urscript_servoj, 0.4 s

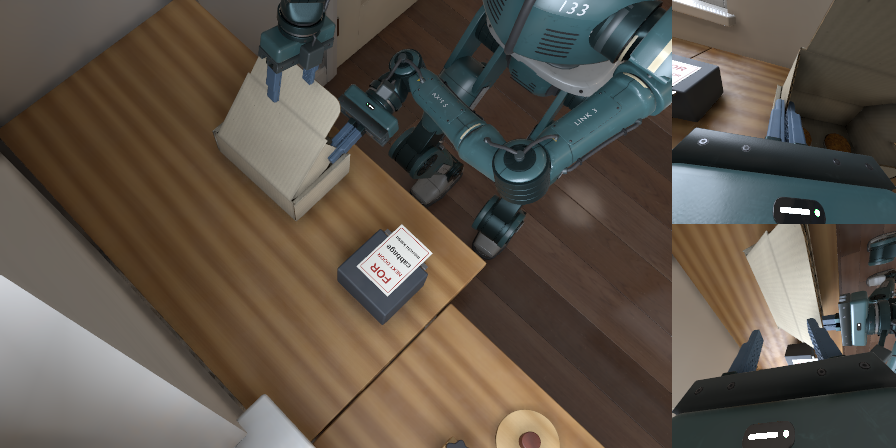R joints 106 44 -80 97 -86 101 -29, 498 -200 264, 24 2 -97, -96 13 -24, 62. L joints 81 -8 -107 96 5 -102 108, 489 -118 112, 98 -1 -21, 0 -100 1, 2. Torso joints 364. Base. Camera 899 273 1239, -26 -24 -93, -68 73 0
servoj([1.8581, 0.7635, -1.3900, 1.6853, -1.4999, 1.7554, -0.5030]) # right
rq_move(110) # right
servoj([1.4105, -0.1430, -1.8660, 1.6685, 0.0935, -1.7835, 1.8921]) # left
rq_move(250) # left
set_torso([0.364])
set_base([0.000, 0.000, 0.0000])

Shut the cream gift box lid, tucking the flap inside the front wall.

servoj([1.8039, 0.7304, -1.4225, 1.7474, -1.5303, 1.7324, -0.5031]) # right
servoj([1.4099, -0.1433, -1.8683, 1.6673, 0.0892, -1.7845, 1.8963]) # left
rq_move(254) # left
set_base([0.000, 0.000, -0.0001])
